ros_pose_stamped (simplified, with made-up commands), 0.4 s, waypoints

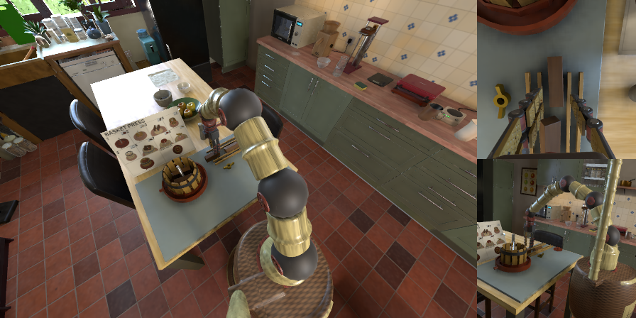R 699 101 101, 0 0 -100, 95 32 0, 46. Base. Camera 50 169 911, 53 -19 -83, -33 -94 0
pose: {position: {x: 0.6993, y: 0.1007, z: 0.1013}, orientation: {x: -0.583, y: -0.813, z: 0.000, w: 0.002}}
gripper: {position: 0.0460}
base: {forward: 0.0000, left: 0.0000, turn_left: 0.000}

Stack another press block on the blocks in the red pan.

pose: {position: {x: 0.6991, y: 0.1022, z: 0.0815}, orientation: {x: -0.586, y: -0.811, z: 0.000, w: 0.001}}
base: {forward: 0.0000, left: 0.0001, turn_left: 0.000}
